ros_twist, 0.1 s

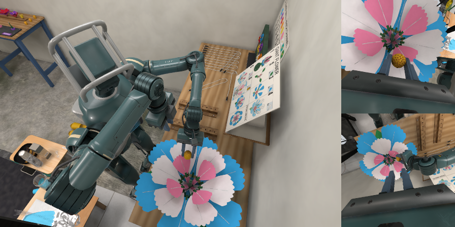R 328 -95 1320, 17 11 -98, 11 99 13, 20. L 403 -70 1061, 2 -44 -90, -100 -8 1, 33. Base. Camera 453 -434 1877, -19 56 -81, 96 28 -3

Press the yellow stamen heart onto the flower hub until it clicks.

right_twist: {linear: {x: 0.000, y: 0.000, z: 0.000}, angular: {x: 0.00, y: 0.00, z: 0.00}}
right_gripper: {position: 0.020}
left_twist: {linear: {x: 0.089, y: -0.212, z: -0.097}, angular: {x: 0.03, y: 0.03, z: 0.34}}
left_gripper: {position: 0.000}
cmd_vel: {linear: {x: 0.000, y: 0.000}, angular: {z: 0.00}}
